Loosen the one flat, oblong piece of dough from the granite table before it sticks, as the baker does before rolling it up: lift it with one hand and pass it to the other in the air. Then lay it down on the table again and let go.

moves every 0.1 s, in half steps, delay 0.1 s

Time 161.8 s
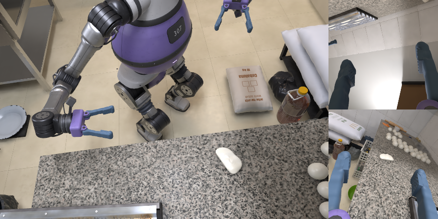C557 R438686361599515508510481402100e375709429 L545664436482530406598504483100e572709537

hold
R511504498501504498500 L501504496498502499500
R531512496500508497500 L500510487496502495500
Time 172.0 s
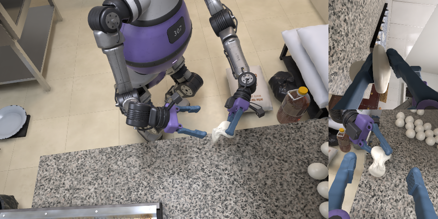C557 R509692359588547510511500401085e440723407 L534713357457517412523407471012e544696484

R474488498e456492485 L507526500506498465500
Re480496493 L510524500506498465500
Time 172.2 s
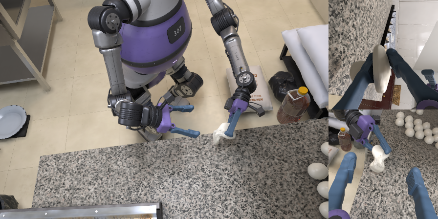C557 R505690359588547510512500401085e433722404 L535716357460525412511406469012e546695485

R498498499 L508524499506498465500
R500500500 L512524501506498465500
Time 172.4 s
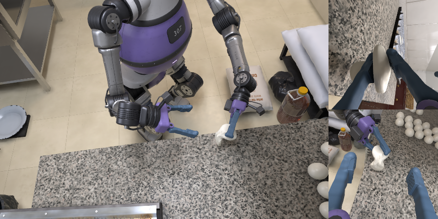C557 R504689359588547510512500401085e430721403 L536719357464532412498406466012e548694485

L517526500508498463500
L523526500509496464500
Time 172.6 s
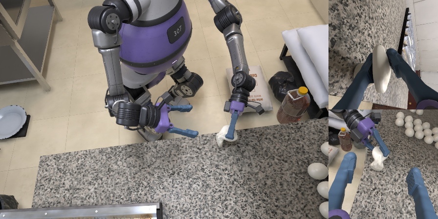C557 R504689359588547510512500401085e430721402 L537722357470539413485408464012e550692485

L527526500509494464500
L532524501508494466500
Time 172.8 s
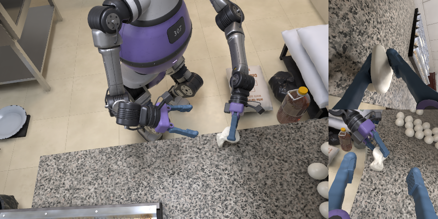C557 R504689359588547510512500401085e430721403 L540725357477545414474412461012e551690484

L534524501508494466500
L534524501509494464500
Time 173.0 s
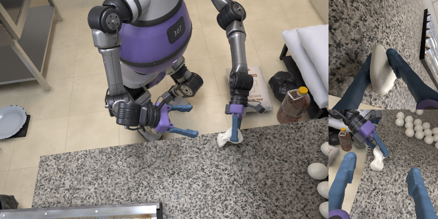C557 R504689359588547510512500401085e430721403 L543727357485550415463417458012e552688484

L530522500508494466500
L530520500507494468500
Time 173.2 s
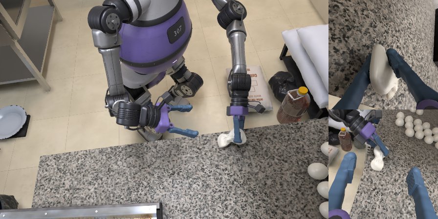C557 R504689359588547510512500401085e430721403 L547730357494554416453424454012e552686483

L524516501508496473500
L516510499506498482500
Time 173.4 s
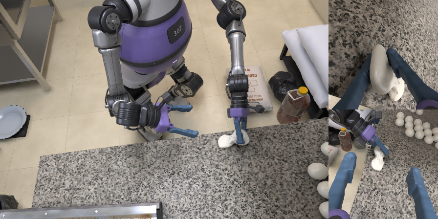C557 R504689359588547510512500401085e430721403 L550732357502557418446431451012e552685481

L510504500502498491500
hold
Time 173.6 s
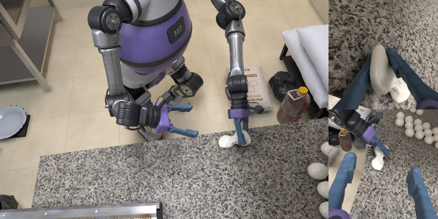C557 R504689359588547510512500401085e430721403 L552733357506558419443435450012e551684480

hold
hold
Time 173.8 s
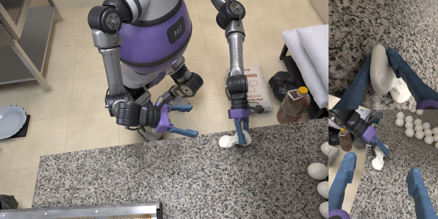C557 R504689359588547510512500401085e430721403 L552733357506558418442435450012e551684481

L498500499501500498516
hold
L500500500500500500500
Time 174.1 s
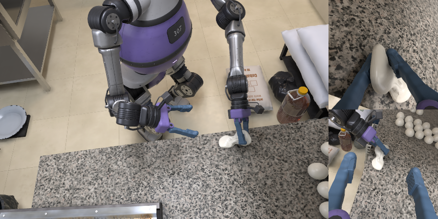C557 R504689359588547510512500401085e430721403 L552733357507558419442436450012e550684480

hold
hold
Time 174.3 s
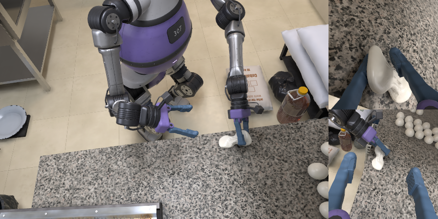C557 R504689359588547511512500401085e430721403 L552733357507558419442436450028e550684480

hold
L510496500500500500522
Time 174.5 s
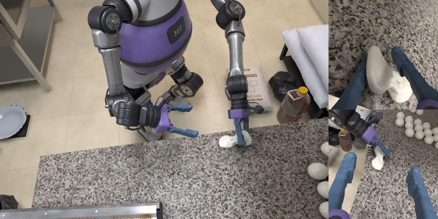C557 R504689359588547511512500401085e430721403 L552733357507558419442436450028e550684480

L526486499
L544482501500500500533
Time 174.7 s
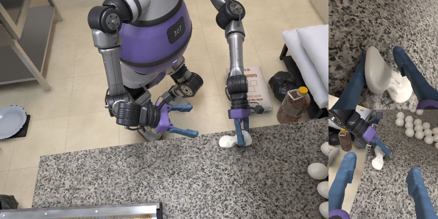C557 R504689359588547511512500401085e430721403 L552733357506558419442436450042e551683480

L562482501
L564480501500500500515
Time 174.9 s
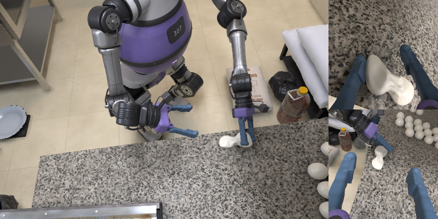C557 R504689359588547510512500401085e430721403 L557731357506558419442436450065e552682481

L562480501
L544472508
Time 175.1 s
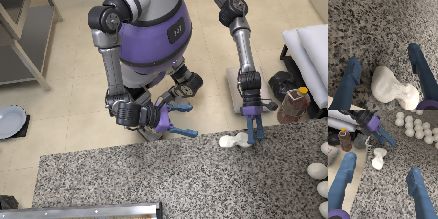C557 R504689359588547510512500401085e430721403 L564728357507558419442436450080e553680480

L525462524
L508454539
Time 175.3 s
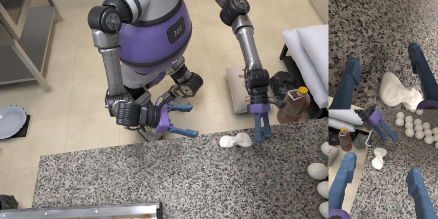C557 R504689359588547511512500401085e430721403 L569725358506558419442436450080e555679481

L498446546
L489448544e556494549
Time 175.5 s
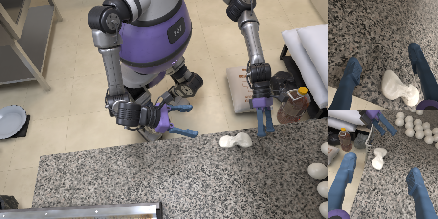C557 R504689359588547511512500401085e430721403 L571720362507558419442436450080e563677486

L487456538
L490468527
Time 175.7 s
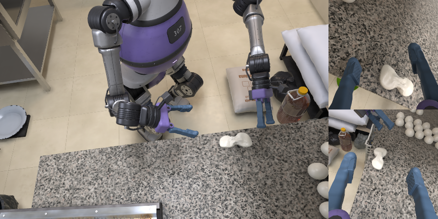C557 R504689359588547511512500401085e430721403 L570714367507558419442436450080e570677492

L492478517
L496488509
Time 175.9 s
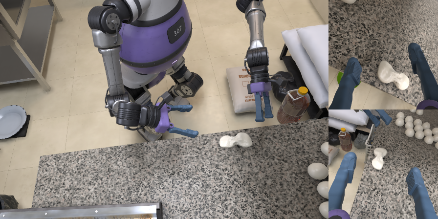C557 R504689359588547511512500401085e430721403 L569711370507558419442436450080e573676495

hold
hold
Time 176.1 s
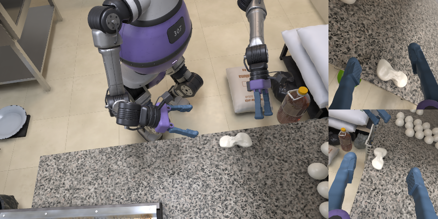C557 R504689359588547511512500401085e430721403 L568709372507558419442436450080e574676496

hold
hold
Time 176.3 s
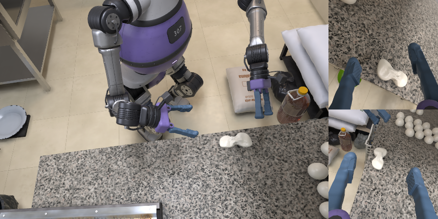C557 R504689359588547511512500401085e430721403 L568709372507558419442436450080e574675496

hold
hold
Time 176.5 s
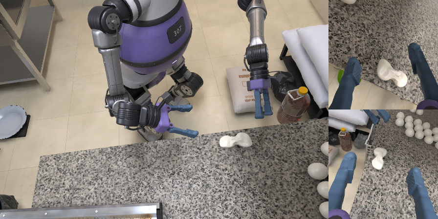C557 R504689359588547510512500401085e430721403 L568709372506558419442436450080e574675496

hold
hold
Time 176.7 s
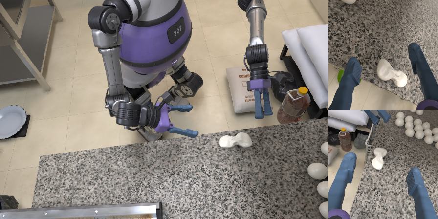C557 R504689359588547510512500401085e430721403 L568709372506558419442436450080e574675496

hold
hold
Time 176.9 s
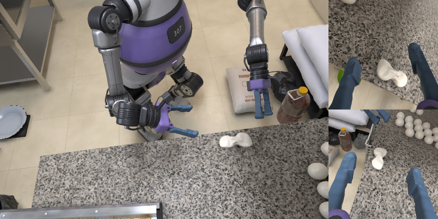C557 R504689359588547510512500401085e430721403 L568709372506558419442436450080e574675496

done
